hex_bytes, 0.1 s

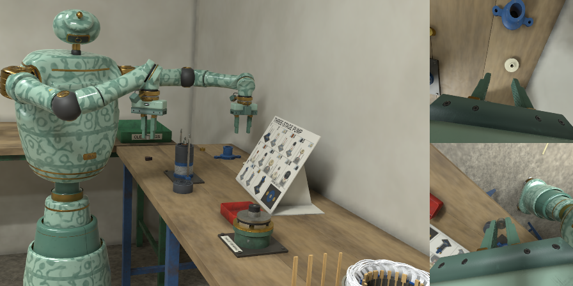R -208 337 1693, 0 100 0, -97 0 24, 19. L 142 399 2209, -1 100 1, 93 0 36, 45. Base. Camera 1412, 1 20 98, 100 -5 0

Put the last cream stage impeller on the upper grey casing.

800800800800800800FDC7F78758FA7FD7F6800963800800800
